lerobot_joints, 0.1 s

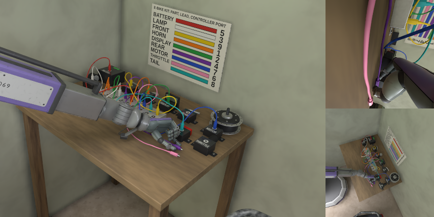R joints 7 61 130 -94 -26 35, 729 -196 10, 21 -84 -50, 97 25 -2, 6, tips 14 30 122, 15 65 123, 6 37 87, -9 32 78, -18 32 70. Torso joints 697. Base. Camera 37 -824 663, 61 63 -48, 75 -66 9
{"j1.pos": 6.8, "j2.pos": 61.4, "j3.pos": 129.6, "j4.pos": -93.8, "j5.pos": -25.5, "j6.pos": 34.8, "grip.pos": 6, "thumb_x.pos": 14.4, "thumb_y.pos": 30.3, "thumb_z.pos": 121.6, "index_x.pos": 15.3, "index_y.pos": 65.2, "index_z.pos": 122.6, "middle_x.pos": 5.8, "middle_y.pos": 36.7, "middle_z.pos": 86.8, "ring_x.pos": -8.6, "ring_y.pos": 31.6, "ring_z.pos": 78.0, "little_x.pos": -18.4, "little_y.pos": 32.2, "little_z.pos": 70.0, "t1.pos": 697.2, "forward.pos": 0.0, "left.pos": 0.0, "turn_left.pos": 0.0}

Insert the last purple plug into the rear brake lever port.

{"j1.pos": 6.8, "j2.pos": 61.4, "j3.pos": 129.2, "j4.pos": -93.7, "j5.pos": -25.5, "j6.pos": 34.8, "grip.pos": 4, "thumb_x.pos": 15.3, "thumb_y.pos": 32.3, "thumb_z.pos": 121.6, "index_x.pos": 16.3, "index_y.pos": 62.2, "index_z.pos": 121.6, "middle_x.pos": 5.8, "middle_y.pos": 36.5, "middle_z.pos": 86.4, "ring_x.pos": -8.7, "ring_y.pos": 31.2, "ring_z.pos": 77.5, "little_x.pos": -18.2, "little_y.pos": 32.4, "little_z.pos": 70.6, "t1.pos": 697.1, "forward.pos": 0.0, "left.pos": 0.1, "turn_left.pos": 0.0}
